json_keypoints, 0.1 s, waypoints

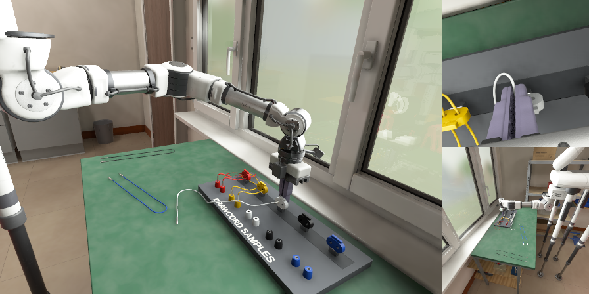R 797 -184 55, 0 0 -100, -2 -100 0, 3. Base. Camera 323 -627 452, 47 80 -37, 87 -49 3
{"arm": {"points": [798.0, -184.9, 175.2, 797.7, -172.7, 55.3, 797.3, -196.2, 55.2]}, "base": [0.0, 0.0, 0.000]}

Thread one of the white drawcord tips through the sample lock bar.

{"arm": {"points": [798.4, -185.3, 175.6, 798.4, -167.1, 55.7, 798.1, -201.6, 55.5]}, "base": [0.3, 0.2, 0.000]}
